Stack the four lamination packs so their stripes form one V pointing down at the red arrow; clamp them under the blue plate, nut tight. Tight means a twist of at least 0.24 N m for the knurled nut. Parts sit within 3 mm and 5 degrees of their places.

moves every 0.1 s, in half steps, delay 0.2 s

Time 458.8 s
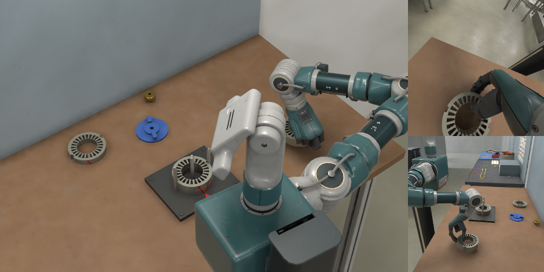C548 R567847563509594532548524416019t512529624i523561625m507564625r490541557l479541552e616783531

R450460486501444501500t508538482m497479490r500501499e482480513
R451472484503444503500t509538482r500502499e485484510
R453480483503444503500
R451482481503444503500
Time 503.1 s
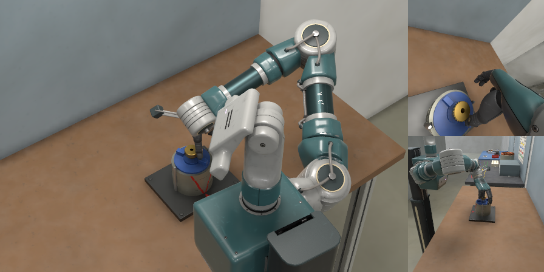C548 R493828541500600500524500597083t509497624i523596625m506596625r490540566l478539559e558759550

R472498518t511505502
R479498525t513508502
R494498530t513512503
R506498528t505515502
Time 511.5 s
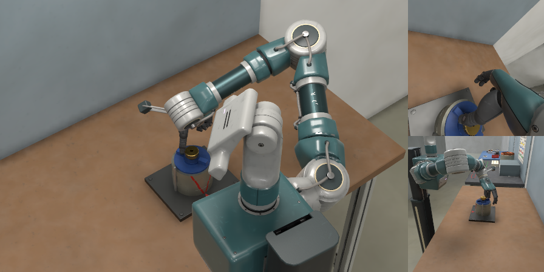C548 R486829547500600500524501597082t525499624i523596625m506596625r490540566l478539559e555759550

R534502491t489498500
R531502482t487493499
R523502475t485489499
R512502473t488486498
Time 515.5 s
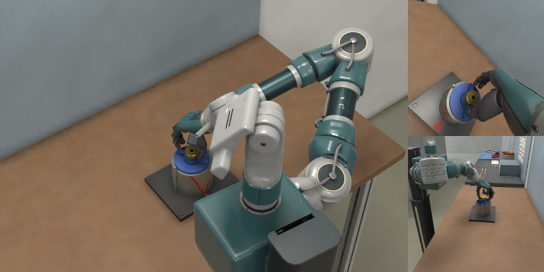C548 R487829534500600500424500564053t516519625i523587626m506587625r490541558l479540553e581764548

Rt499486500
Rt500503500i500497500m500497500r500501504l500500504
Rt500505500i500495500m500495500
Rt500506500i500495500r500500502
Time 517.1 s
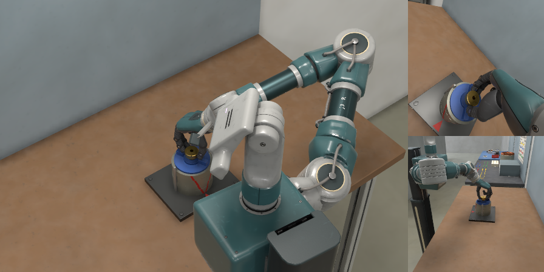C548 R486829534500600500422500563033t515518625i524567626m506565625r490540566l478539560e581764548

Rt502529492i498485495m499488494r500500497
Rt503529491i498485495m499487494l501501497
Rt503529491i497484495m500487495r500500497
Rr500500497l501500497
R497498497500502500500m500487495r500500497l500500498
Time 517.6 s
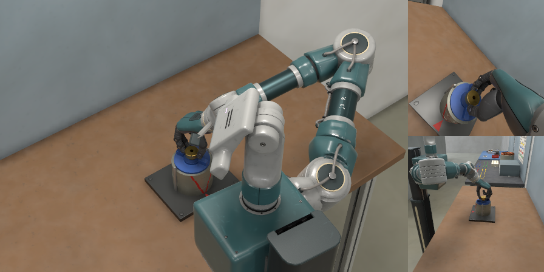C548 R486829534500600500422500563028t515522624i525566625m506564625r490540564l479539558e582764548

R499498499500514500500r500500497l500500498
R499498499500528500500r500500497l500500498
R500498497500538500500
R500500497500540500500t505532489i497482494m499485493r500501498l500501498
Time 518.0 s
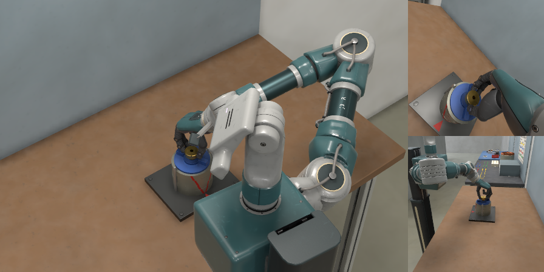C548 R487829534500600500424500565028t514522624i524566626m506564625r490540560l479540555e581764548

R500500497500538500500t506536487i497480493m499483492e460484504
R501498499500538500500t508539484i497479492m499482491
R501498499501538499500r499501499l500501499
R501498499501538499500t509539485
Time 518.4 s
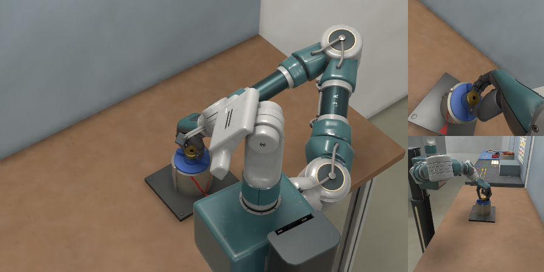C548 R487829534499600500444500583027t512522624i524565625m506564625r490541558l479540552e573762550

R500498497501538499500i496479492m500482492r500501499l500501499
R500498497500540500500
R500500497500540500500
R501500499500538500500t511539485i496479492r499502499
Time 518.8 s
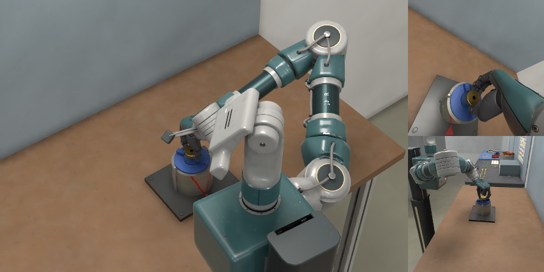C548 R487829534499600500468500595026t511523624i525565625m505563625r490542557l478541551e564760550

R501498499499528499500
R501498499499520499500
R500498497501514499500t513539484i495479492
R500498497501514499500
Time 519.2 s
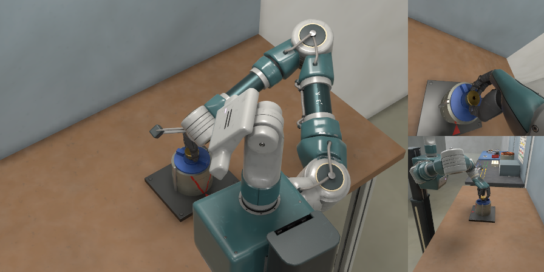C548 R487829534499600500492500600026t510523624i526564625m506563625r490543556l478542551e557759550

R500500497500514500500
R500498497500514500500t514539484i495478491m500484492e490492496
R500500497500500500500e504500501
hold
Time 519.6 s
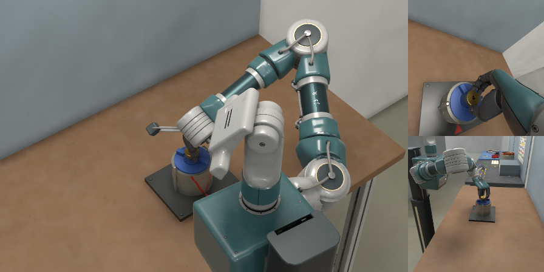C548 R487829534499600500502500600026t510523624i525565625m505562625r489543556l478542551e554759550

hold
Rt514539484m499484493
hold
hold
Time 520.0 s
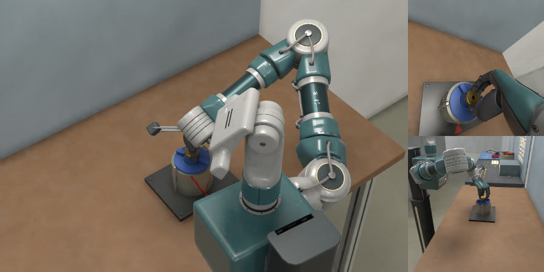C548 R488829534499600500501500600026t512523624i524565625m506562624r489543556l478542551e554759550

R497500497500508500500m500487494
R497500497500518500500
R496500496500524500500e477490495
R496498496500526500500e476472488
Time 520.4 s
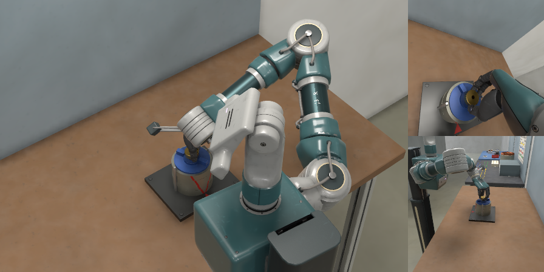C548 R488829534499600500503500600025t513523624i524565625m505560624r489543556l478542551e554759550

R496498496500526500500
R496498496501526501500t515539484i496476491e476478488
R497500497501526501500e476472485
R494498497500526500500
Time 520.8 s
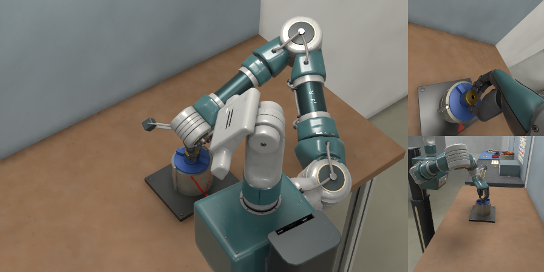C548 R488829533500600500519500598025t512524624i524566626m505560624r489543556l478542551e549755548

R493498499500520500500i499475490m501491496
hold
R492498500501504501500
hold
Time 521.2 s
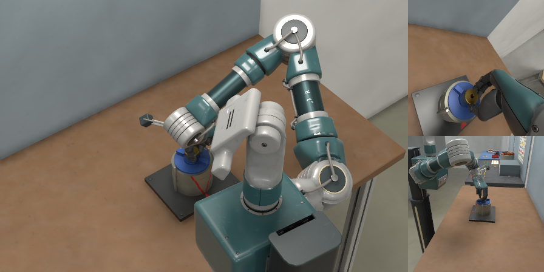C548 R489829533500600500534500594022t512525624i520566626m505557623r489543556l478542551e545752546

hold
R492498500501508501500
R492498500501518501500e489494495
R493498499501526501500e483484489
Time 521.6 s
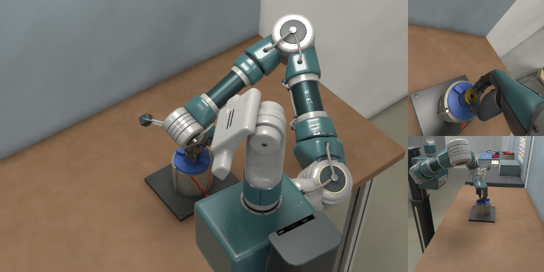C548 R489829533500600500535500594022t513525624i521566626m506557623r489543556l478542551e545752546

R492498500500528503500m500494497e483474483
R490498502500528503500
R490498502501528501500
R490498502501528501500t515534485i499474490m500496499
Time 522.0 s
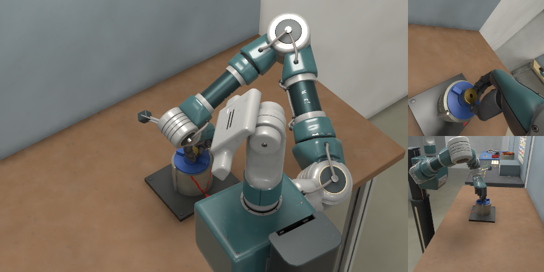C548 R489829532500600500548500587018t512527623i521566625m506555622r489543556l478542551e542749544

R490498505501528501500i500474489m500499500e489496495
R492498506501528501500
R490496505501528501500t507531487i499479493m499494496
R487498507502526504500e490494493
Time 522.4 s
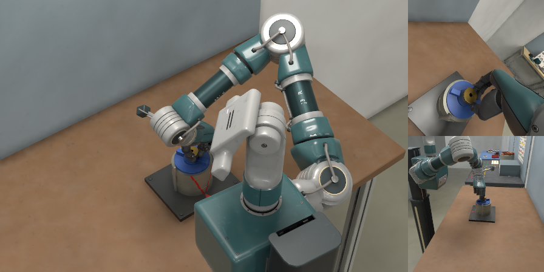C548 R490829531501600500564500577014t512530623i522565625m506553622r489543556l478542551e538748543

R489498506500526503500t507533486i493478493m500493497e490478485
R493496504501518501500t512533485i495473490m500494498e493478485
R492498503501508501500t513527488i496474491m500493498e496490493
R489498503i499476491m499490496
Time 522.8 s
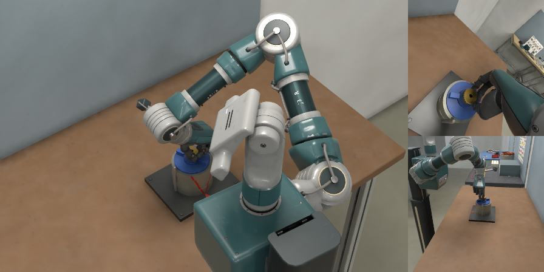C548 R490829531500600500577499563003t506539620i524564626m505548619r489543556l478542551e536746541

Rt512524489
R486498503500500503500t512525488i499477491m498487494
Rt509516493i498485494m497492496r500499501l500500501
Rt506491503i500506500m498507500r501498503
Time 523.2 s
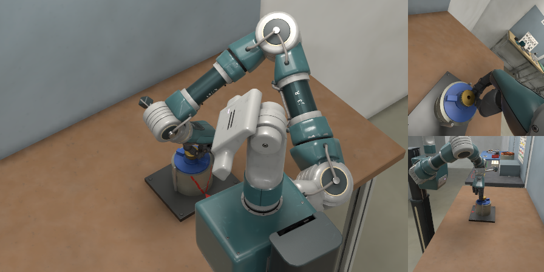C548 R491829531501600501580499560000t508544619i522557625m509552623r489543556l478542551e536745540

R482498499t503466506i500522501m500523501r501496507l501497505
R483498500t503461506i502524500m501527500r500499506l501498505
R484498502500490503500t504453506i501524499m500522500r500499504
R479502502499478501500t507450504i500512499r500500502l500500502
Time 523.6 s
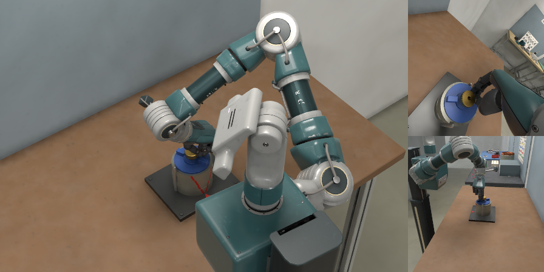C548 R491829532501600501580499560000t508548617i523564626m507563625r490541559l478541553e535745540

R475504501499462501500t511445502m499504500r500500502l500500502
R475506501500448500500t518455499i500495500m499496500r500500502
R493500502500440500500t506498500i500499500m499500500r500500502l500500502
R504496498500438500500t500514503m500501500
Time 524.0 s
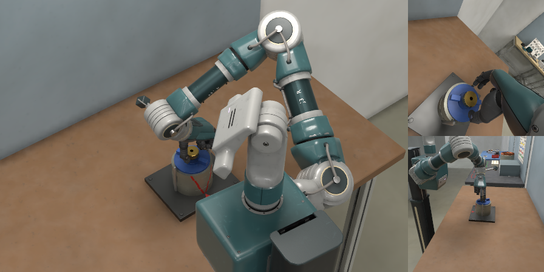C548 R488828533500600500570500571069t511501623i524586625m507585625r490540564l478540557e536745541

R504498498500438500500t496517503e540492505
R499500499500438500500t498505501
R494498497500438500500t499503500
R496500496500438500500t500502500i500499500m500499500
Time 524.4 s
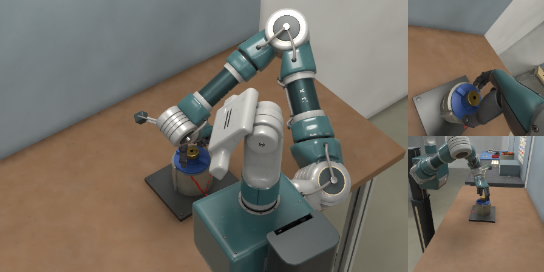C548 R487829533501600500534500594068t516502624i524585625m506585625r490540566l478539559e543744542

R497500497501440501500t500510500i499496500m500495499r500500499l501500499
R499500499501440501500t500504500i500499500m500499500r500500501l501500500e565508507
R499498499500438500500i500501500
R497498497500438500500r500500501
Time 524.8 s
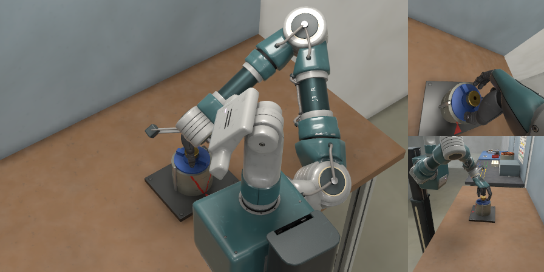C548 R486829533501600500490500600061t515507624i524583625m506584625r490540566l478539559e553745543

R497500497499440501500m500501500
R497500497499440501500
R497500497500450500500e557516498
R497498497500464500500
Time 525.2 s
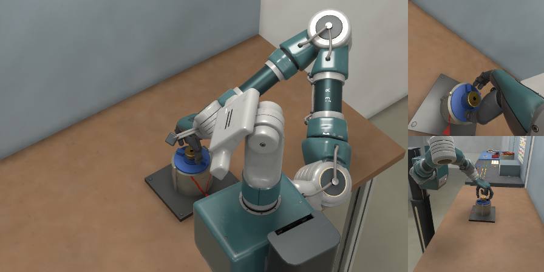C548 R486829533500600500449500586060t515509624i524584625m506584625r490540566l479539559e567748544

R497498497500480500500
R500500497500492500500
R500500497
hold
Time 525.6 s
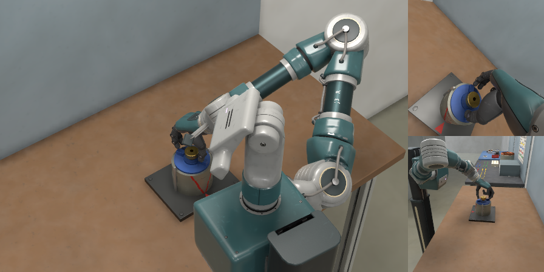C548 R485829533500600500427500569060t515509624i524584625m506584625r490540566l479539559e575750544

Rt500502500i500499500m500499500
Rt500506500i500495500m500495500
R498498496
Rt500505500i500495500m500495500
Rt500504500i500495500m500495500
Rt500504500i500495500m500495500
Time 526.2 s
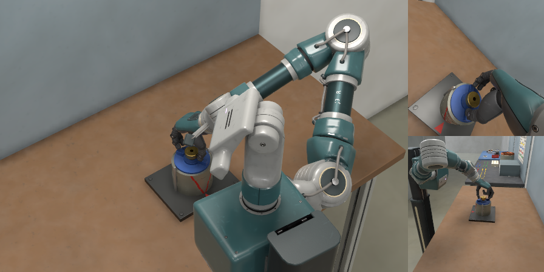C548 R486829533500600500427500568052t515514624i524580625m506580625r490540566l479539559e576750544

Rt500504500i500495500m500495500
Rt500503500i500495500m500495500
Rt500499500i500495500m500495500
Ri500495500m500495500
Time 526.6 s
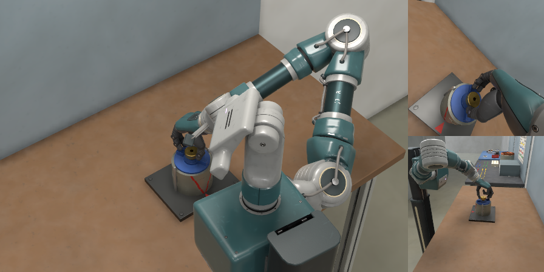C548 R485829533500600500427500568042t515518624i524574625m506574625r490540566l479539559e576750544

R499500499500504500500i500495500m500495500
R500500497500514500500i500495500m500495500
R500498497500524500500i500495500m500495500
R500498497500528500500i500495500m500495500
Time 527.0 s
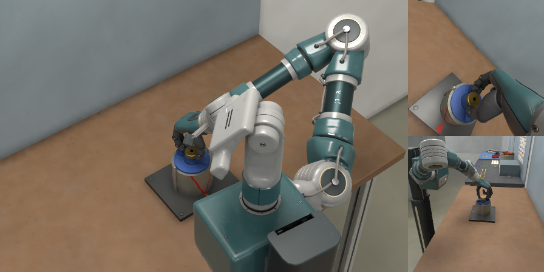C548 R485829533500600500428500569036t515517624i524568625m506568625r490540566l479539559e575750544

R500500497500530500500i500495500m500501500
R500500497501530499500t500512499i499495499m500495498r500500499
R503500497501530499500t502527494i498489496m499488495r500500497l500500498
R501500499500530500500t503533490i497485494m499484493
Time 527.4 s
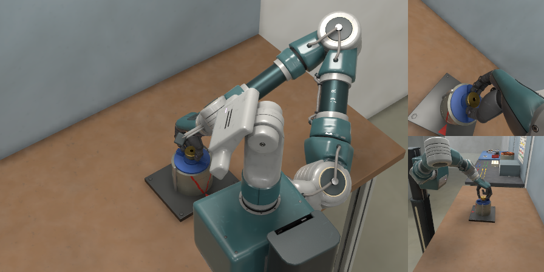C548 R485829534500600500442500581033t515517624i524563626m506565626r490540566l479539559e570749545

R501500499500530500500t504529492i498486495m499485494r500500497l500500497e467488497
R503500500501530499500t506532490i497485494m499483492r500500497
R503498500501530499500t508535488i497483493m499481491r500500497l501501498
R503500500500530500500t509537487m500480491r500500497l501501498
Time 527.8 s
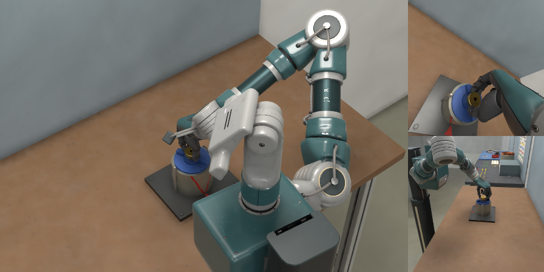C548 R485829533500600500460500591028t512521624i524562625m506565625r490540563l479540557e563747544

R506500500500526500500r500500497l500501498
R506498500501516499500m500480490l500500498
Rt511537486r500501497l500500498
hold
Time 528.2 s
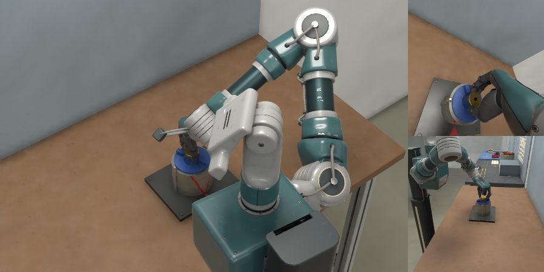C548 R485829533500600500478500597027t511521624i525561625m507565625r491540560l479541554e558745544

R504500498500502500500
Rt512537486i496483493m497479490r499501499l500501499
hold
R503500500500504500500
R504500498500512500500t513537486r500502499
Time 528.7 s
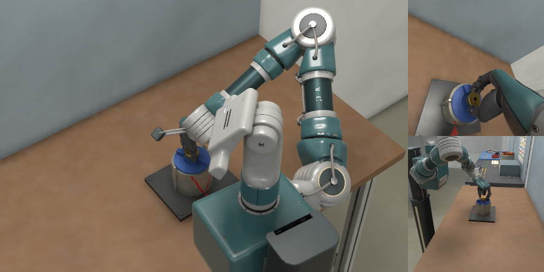C548 R486829533500600500480500598027t511522624i525561625m508565625r490541557l479541552e557745544

R504500498501520499500
R506500500500524497500
R506500500499526499500
R507500498500526500500t514537486
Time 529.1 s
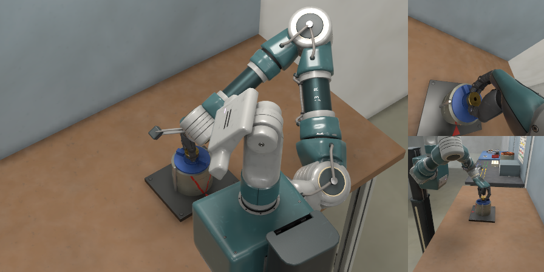C548 R486829534500600501488499599027t512522624i525561625m508565625r490543556l478542551e555745544

R507500498500524500500
R507500498501524499500
R508500497500522497500
Rt491527489i497487494m498482491e490494496
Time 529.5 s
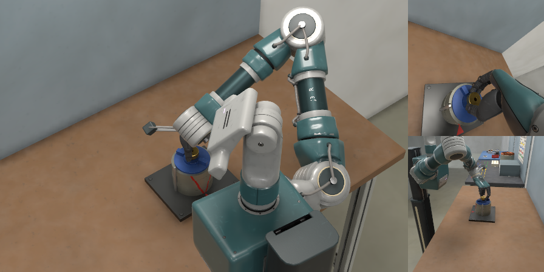C548 R485829534499600500504500600023t524525624i525560624m507565625r490543556l478542551e551744543

R503496489500490500500t490513495i497484494m498479491
R501496487500486500500t490510497
R504498487t491511495i497483494m498479491
Rt490514493i496481493m497478490
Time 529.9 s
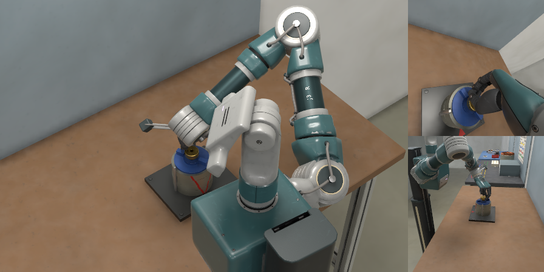C548 R485829535499600501507499600000t530550616i524555623m507559624r490543556l478542551e548744543

Rt490515493m497478490
Ri496481492m496477489
R504498482497496497500t496510495i501481492m498480490r500500501
R505494480t494500501i503489496m500489494r500499504l500500502
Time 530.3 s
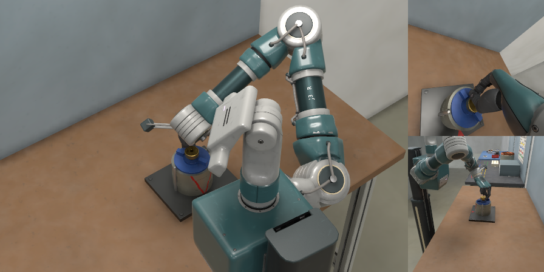C548 R485828536499600502506498600000t526552616i518555625m506557626r490543556l478542551e549744543

R504490482t491484507i502502499m500501498r500497508l501497505
R502484483t490476507i503512500m500508498r500499506l500498504
R501480487t489478507i501505499m499502497r500499503
R501480493t487474505i501508500m500506498r500500502l500500502
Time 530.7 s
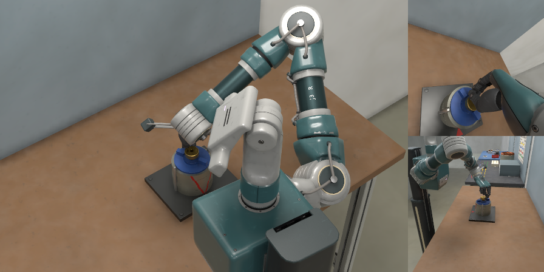C548 R485827535500600501505499600000t527550618i522559626m507562627r490541562l479540555e550743542

R497480503t494491501i500502500m500502499r500500502
R497480503t498493500i500507500m500508501r500500502
R499484499t501492500i500511500m500511501r500500502l500500502
R498490496t501487500i500516500m500515501
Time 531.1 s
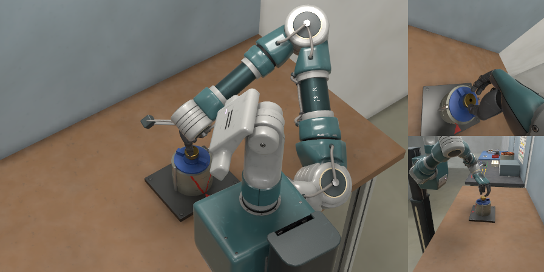C548 R486823534500600501504499600028t514524625i524566625m506567624r490541565l478539557e552741541

Rt501488500i500513500m500512500
hold
hold
Rl501500501
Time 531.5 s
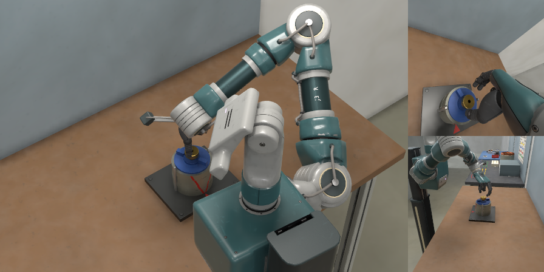C548 R486821534500600500504500600057t515511625i524583625m506583625r490541566l478539559e552740541

R500502497500494500500
R500504497500482500500
R500508497500470500500t500501500
R501510496500464500500
R503510497500460500500t500502500i500499500m500499500
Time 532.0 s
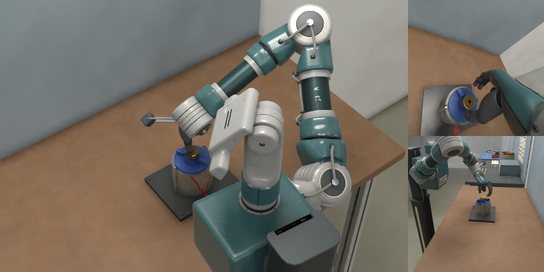C548 R486821534500600500499500600060t515509625i524584625m506584625r490541566l479539560e554741541

R501510499500460500500t500501500
R500510497499460501500t500502500
R500512497499460501500t499500500
R501516496500466500500
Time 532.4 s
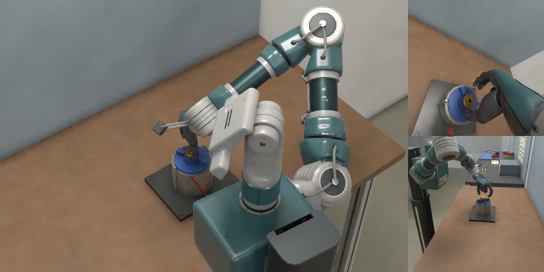C548 R486824534500600500472500596058t515510625i524583625m506583625r490541566l479539560e562745543

R501524496500476500500
R500522497500486500500
R500514497
hold
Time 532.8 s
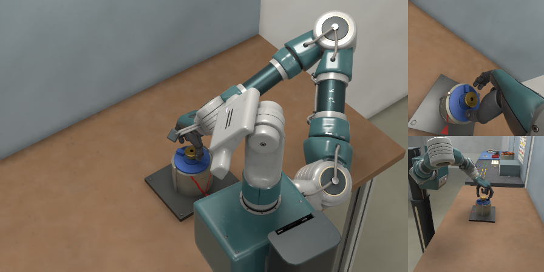C548 R486827534500600500450500587058t515511625i524583625m506583625r490541566l479539560e569749545

hold
hold
R499498499t500504500i500495500m500495500
hold
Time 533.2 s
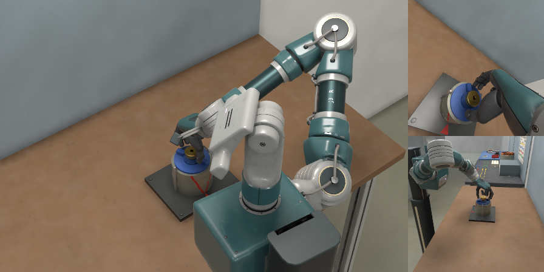C548 R486829534500600500448500585058t515511625i524583625m506583625r490541566l479539560e569751546

Rt501504500i500495500m500495500
R498498496t500504500i500495500m500495500
Rt500504500i500495500m500495500
Rt500504500i500495500m500495500
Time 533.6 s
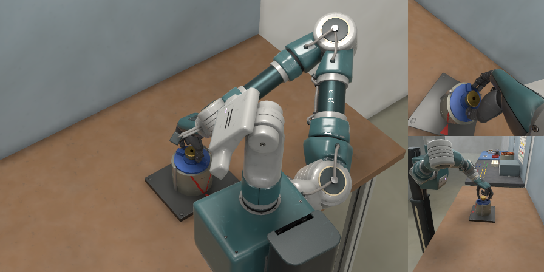C548 R486829534500600500448500585048t515515625i523578625m506578625r490541566l479539560e569751546

Rt500504500i500495500m500495500
Rt500505500i500495500m500495500
Rt500500499i500495500m500495500
Rt500499500i500495500m500495500
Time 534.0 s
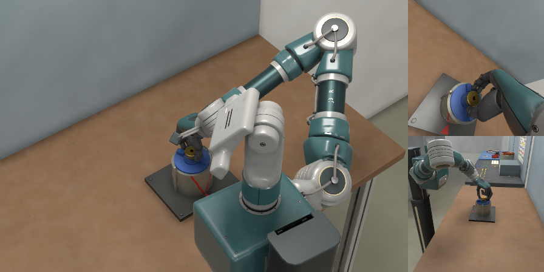C548 R486829534500600500448500585038t515519625i523571625m506571625r490541566l479539560e569751546

Rt500499500i500495500m500495500
Ri500495500m500495500
Ri500499500m500495500
Rt501509499i500496499m500497499
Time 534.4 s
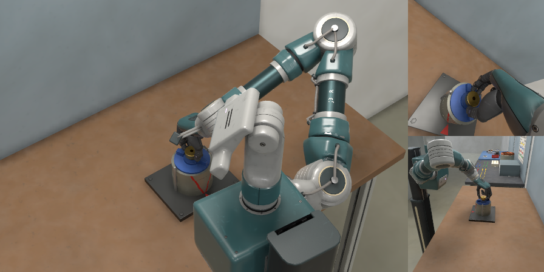C548 R486829534500600500448500585033t515518625i524565626m506565626r490541566l479539560e569751546

Rt502525494i499489496m500491495r500500497l500500498
Rt503537488i498483494m499485492
Rt503529492i498486495m499487494r500500497l501500497
Ri497486495r500500497
Rl501500497
R500498497500506500500t503530491i497485495m500487494r500500497
